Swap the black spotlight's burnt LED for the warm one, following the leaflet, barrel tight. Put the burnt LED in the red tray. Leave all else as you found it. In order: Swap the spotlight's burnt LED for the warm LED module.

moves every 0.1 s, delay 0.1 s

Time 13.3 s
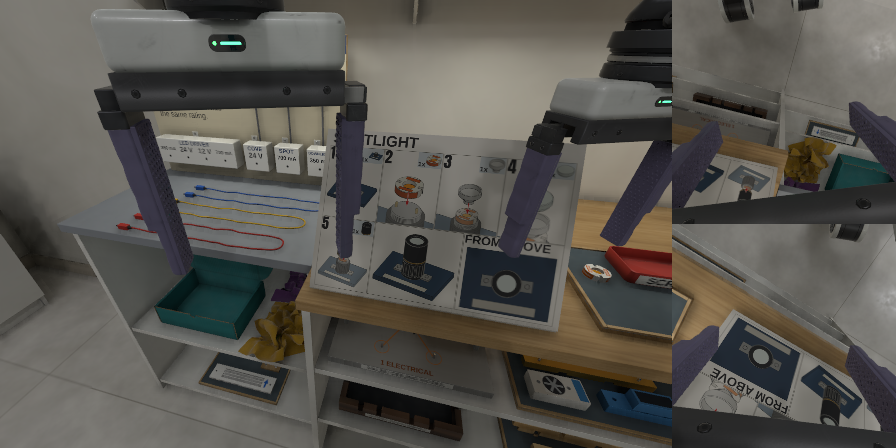C532 R568552318500600500401500484128e618502265 L486542300500600500401500484128e422488261

hold
R500498500 L500498500
R500494500e500494500 L500494500e500494500
R500489500e500488500 L500489500e500488500
R500484500e500483500 L500484500e500483500
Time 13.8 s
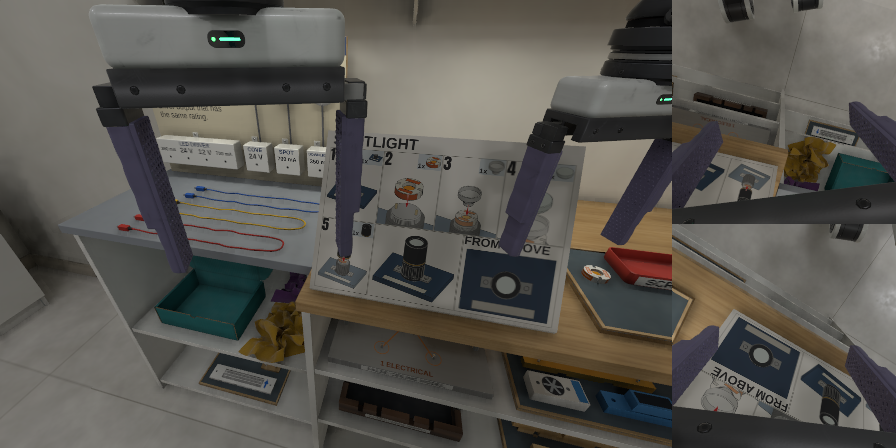C532 R568552318500600500401500484128e617502265 L486542300500600500401500484128e423489261

R500479500e500481500 L500480500e500481500
R500475500e499478500 L500475500e501479500
R500476500e499478500 L500475500e501479500
R500479500e500479500 L500478500e500479500
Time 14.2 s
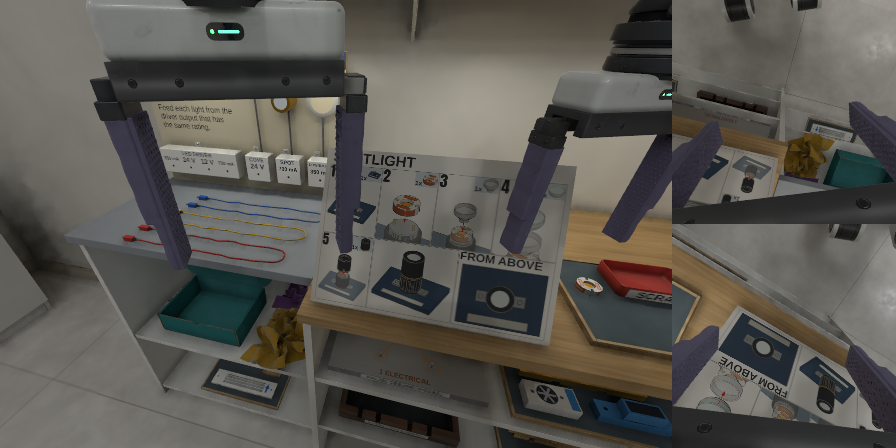C532 R568551318500600500401500484128e617502265 L485541300500600500401500484128e423489261

R500479500e500479500 L500479500e500479500
R500478500e500479500 L500479500e500479500
R500480500e500480500 L500480500e500479500
R500481500e500480500 L500480500e500479500
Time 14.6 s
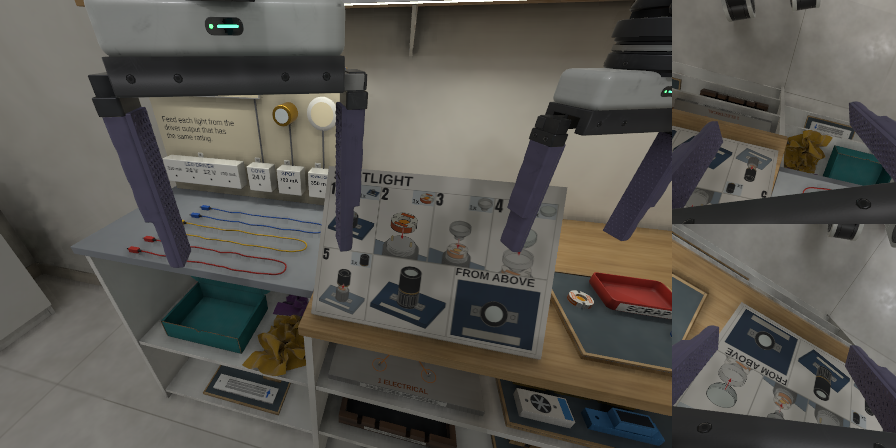C532 R568550318500600500401500483128e617502265 L485541300500600500401500484128e423489261

R500480500e500479500 L500480500e500479500
R500479500e500479500 L500479500e500479500
R500479500e500479500 L500479500e500479500
R500479500e500479500 L500480500e500479500
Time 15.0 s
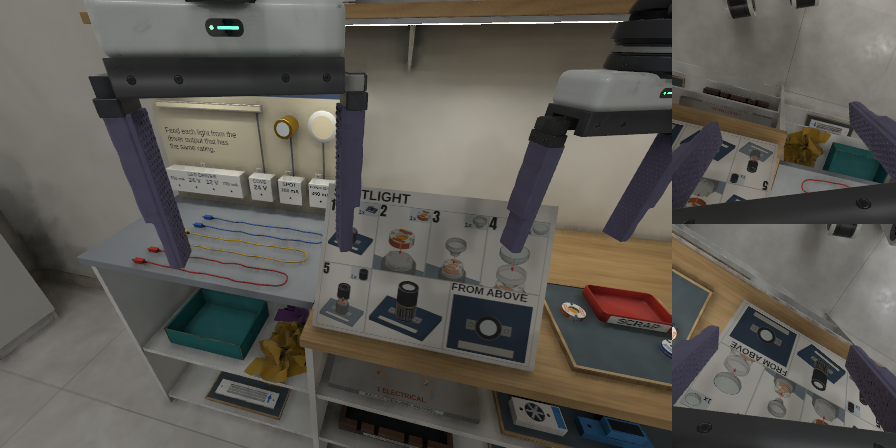C532 R568551318500600500401500484128e617502265 L485541300500600500401500484128e423489261

R500479500e500479500 L500479500e500479500
R500480500e500480500 L500480500e500480500
R500481500e500480500 L500481500e500481500
R500480500e500480500 L500481500e500481500
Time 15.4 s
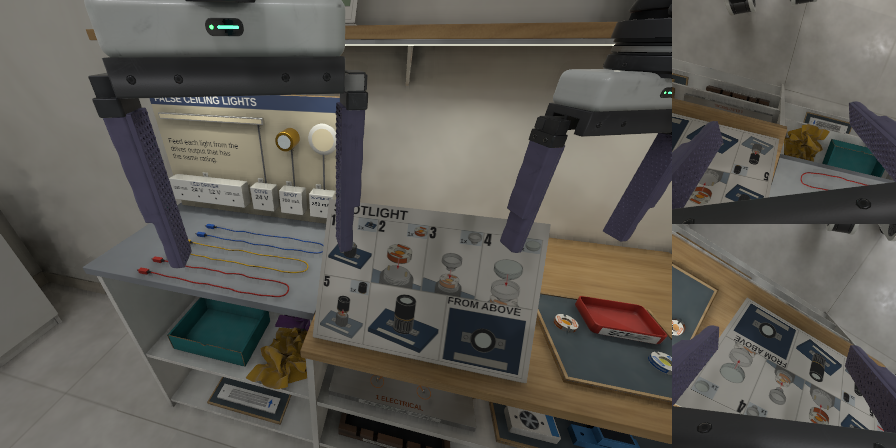C532 R568551318500600500401500484128e617502265 L486541300500600500401500484128e423489261

R500480500e500480500 L500480500e500480500
R500482500e501481500 L500481500e499480500
R500486500e502482500 L500485500e498481501
R500491500e501487500 L500491500e498486501
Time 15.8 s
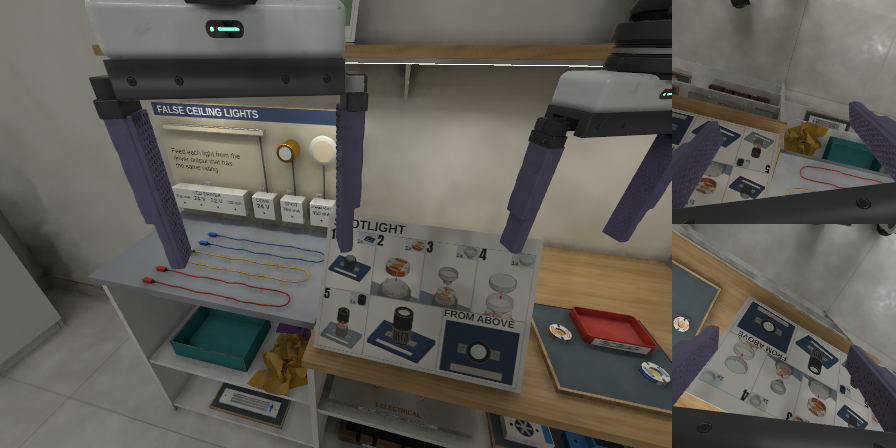C532 R568551318500600500401500483128e617502265 L486541300500600500401500484128e423489261

hold
R500499500
hold
hold
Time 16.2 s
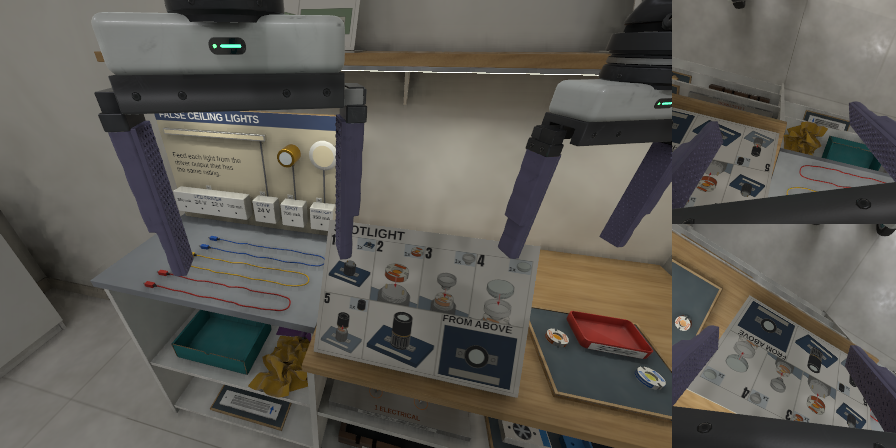C532 R568552318500600500401500484128e618502265 L485543300500600500401500483128e422488261

hold
hold
B507500503
B519500509
B533500516
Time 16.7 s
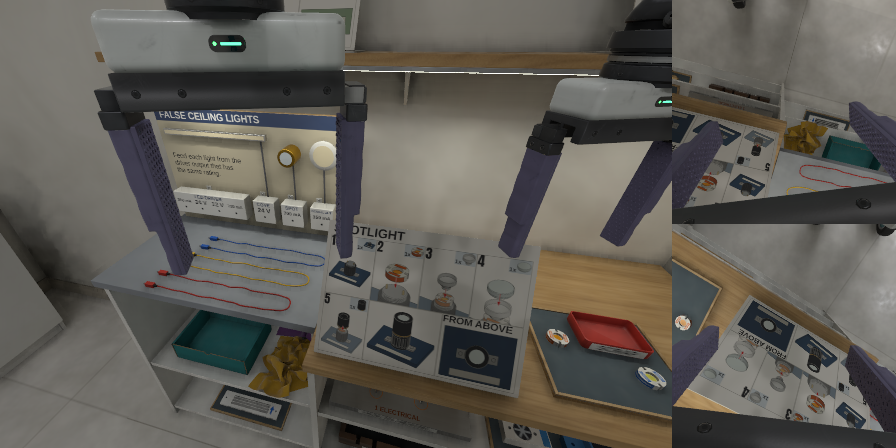C532 R568552319500600500401500484128e617502265 L485542300500600500401500484128e422488262

B545501521
R499501503 B554501525
B559502527
B561502528
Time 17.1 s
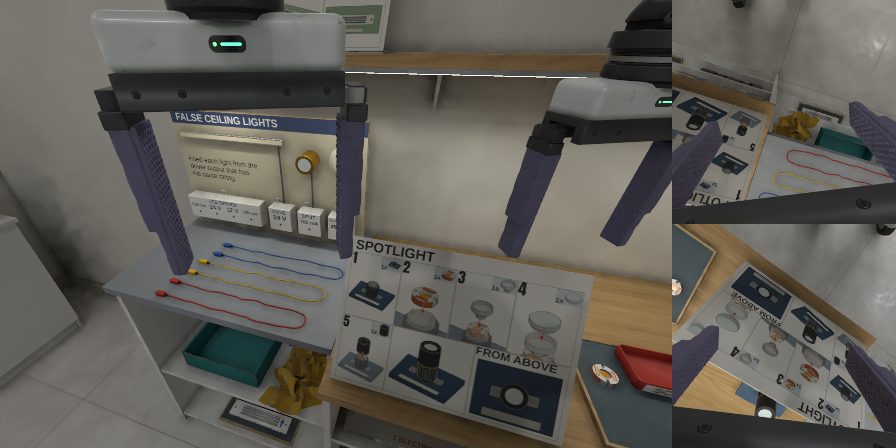C532 R568552319500600500401500484128e617502265 L486542300500600500401500484128e422488262

L499500500 B560502528
B556501527
B549501523
B539501518
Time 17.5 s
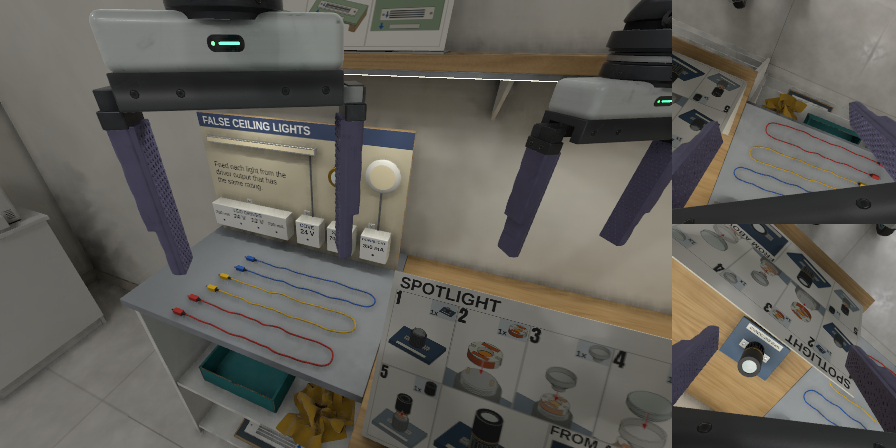C532 R568552318500600500401500484128e617501264 L485542300500600500401500484128e422488261

R501499498 L501499498 B526500513
B513500507
hold
hold
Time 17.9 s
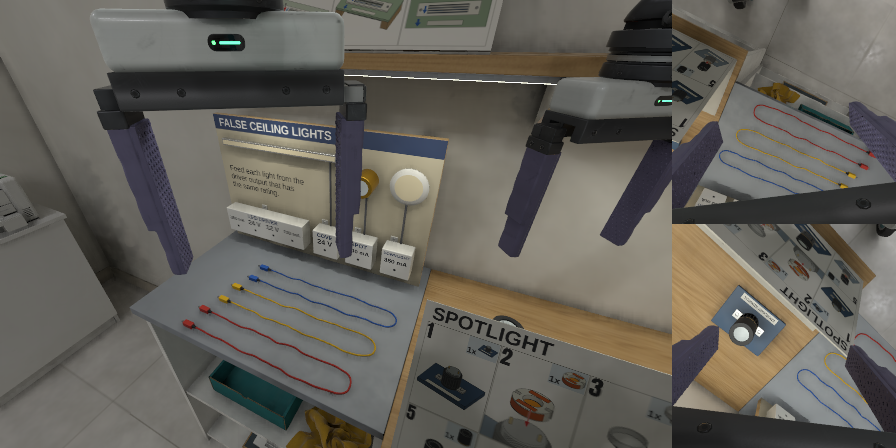C532 R568552318500600500401500484128e618501264 L486543300500600499401500484128e423488261

hold
hold
hold
hold
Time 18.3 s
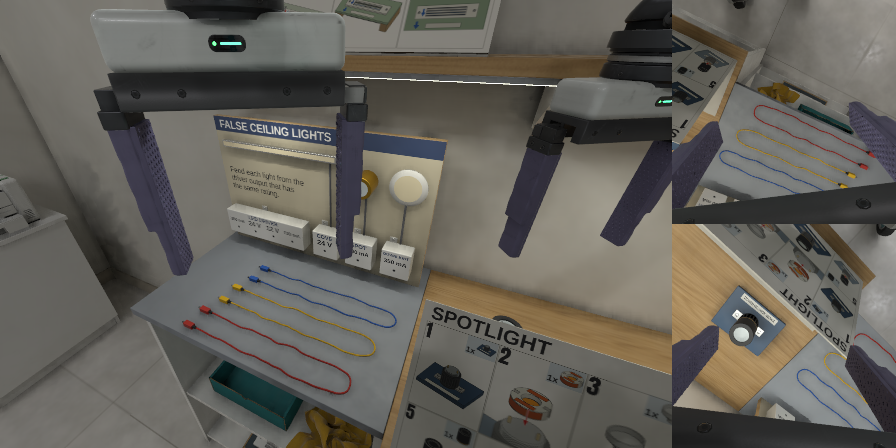C532 R568552319500600500401500484128e618502265 L486542300500600500401500484128e422488261

hold
R500502499500520500500e504510506
R500504499500540500500
R501505500500547500500e503506502
